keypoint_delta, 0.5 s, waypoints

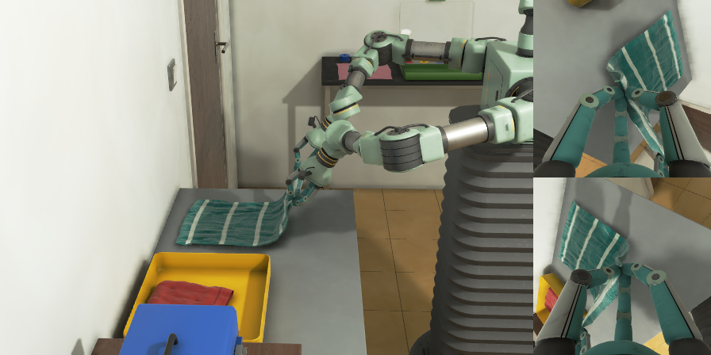R 87 939 1950, -53 84 8, 84 54 -9, 2, tips 0 -11 145, 10 3 147, 0 5 146. L 60 944 1741, -53 84 9, -84 -54 9, 1, tips 0 14 145, 7 -2 146, -2 -4 144. Base. Camera 1891, -1 45 89, 100 2 0

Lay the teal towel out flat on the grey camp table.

R568580496476487505539522495t500526482i463482466m529478467 L562576497481489505537520495t500475484i465518467m528519472 B500500500
